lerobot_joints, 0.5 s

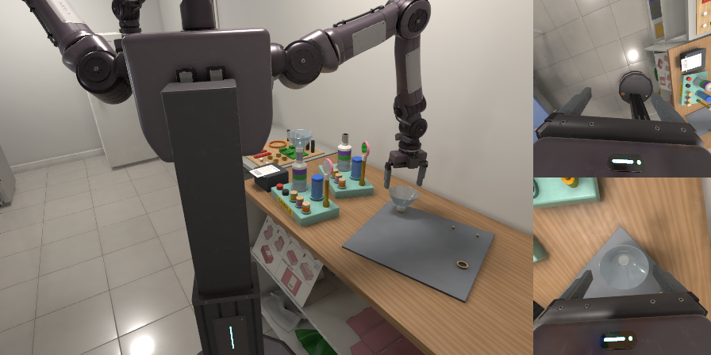R joints -18 114 -55 93 -14 20 99, 209 -631 121, 0 1 -100, 0 -100 -1, 110. L joints -30 146 44 94 -84 46 133, 482 252 506, 0 0 -100, 0 -100 0, 110. Torso joints 898. Base. Camera -730 -56 662, 89 -9 -44, -12 -99 -5
{"right_j1.pos": -18.4, "right_j2.pos": 113.7, "right_j3.pos": -55.1, "right_j4.pos": 92.9, "right_j5.pos": -14.5, "right_j6.pos": 20.0, "right_j7.pos": 99.0, "right_grip.pos": 100, "left_j1.pos": -29.8, "left_j2.pos": 145.9, "left_j3.pos": 44.4, "left_j4.pos": 94.4, "left_j5.pos": -83.9, "left_j6.pos": 45.6, "left_j7.pos": 132.8, "left_grip.pos": 100, "t1.pos": 897.8, "forward.pos": 0.0, "left.pos": 0.0, "turn_left.pos": 0.0}

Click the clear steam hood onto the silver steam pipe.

{"right_j1.pos": -18.6, "right_j2.pos": 112.3, "right_j3.pos": -56.0, "right_j4.pos": 91.9, "right_j5.pos": -13.6, "right_j6.pos": 19.4, "right_j7.pos": 98.3, "right_grip.pos": 100, "left_j1.pos": -29.8, "left_j2.pos": 146.0, "left_j3.pos": 44.4, "left_j4.pos": 94.4, "left_j5.pos": -83.9, "left_j6.pos": 45.7, "left_j7.pos": 132.8, "left_grip.pos": 100, "t1.pos": 897.8, "forward.pos": 0.0, "left.pos": 0.0, "turn_left.pos": 0.0}
